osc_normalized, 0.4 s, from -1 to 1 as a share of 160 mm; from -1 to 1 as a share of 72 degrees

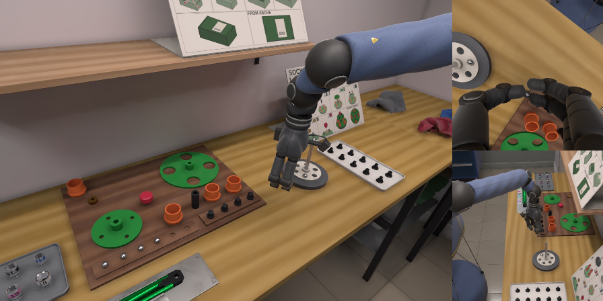R 686 -122 87, 0 1 -100, -54 84 1, 4, tips 0 -15 159, 15 8 159, -15 14 160. Base. Camera 262 327 574, 71 -43 -55, -48 -87 6

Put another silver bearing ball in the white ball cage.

[-0.007, -0.583, -0.053, 0.002, 0.003, -0.008, 1.00, 0.000, 0.000, 0.000, 0.000, 0.000, 0.000, 0.000, 0.000, 0.000, 0.000, 0.000, 0.000]
